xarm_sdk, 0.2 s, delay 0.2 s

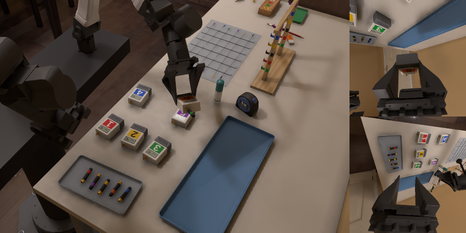R 352 -159 239, 24 41 -88, 8 89 44, 40. L 525 118 160, 55 -61 -57, 75 66 2, 49. Camera 755 -522 811, -25 63 -73, 91 41 4
right.set_servo_cartesian([351.9, -159.5, 239.1, 153.5, 10.3, 169.6])
right.set_gripper_position(457)
left.set_servo_cartesian([524.6, 117.9, 160.5, 178.4, 55.2, 130.3])
left.set_gripper_position(560)

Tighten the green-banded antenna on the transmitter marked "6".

right.set_servo_cartesian([354.8, -205.4, 230.5, 172.1, 21.4, 194.9])
right.set_gripper_position(455)
left.set_servo_cartesian([585.9, 157.7, 134.1, 182.2, 44.8, 154.1])
left.set_gripper_position(506)
